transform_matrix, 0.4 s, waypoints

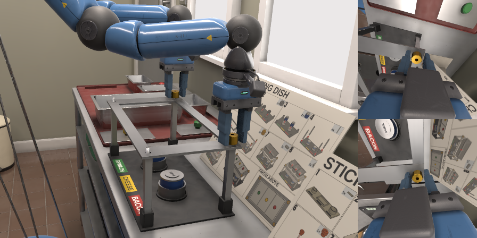R 547 -561 194, 0 0 -100, 99 11 0, 36. L 545 -179 194, -1 0 -100, 100 5 -1, 36. Base. Camera 169 -1236 490, 33 89 -32, 94 -33 4
right matrix: -0.110 0.994 -0.001 0.547 0.994 0.110 -0.001 -0.561 -0.001 -0.002 -1.000 0.194; gripper: 0.036
left matrix: -0.051 0.999 -0.005 0.545 0.999 0.051 0.003 -0.179 0.003 -0.005 -1.000 0.194; gripper: 0.036
base: 0.000 0.000 0.000

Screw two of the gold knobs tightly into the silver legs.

right matrix: -0.694 0.720 -0.002 0.547 0.720 0.694 -0.001 -0.561 0.001 -0.002 -1.000 0.194; gripper: 0.014
left matrix: -0.644 0.765 -0.002 0.546 0.765 0.644 0.006 -0.179 0.006 0.003 -1.000 0.194; gripper: 0.014
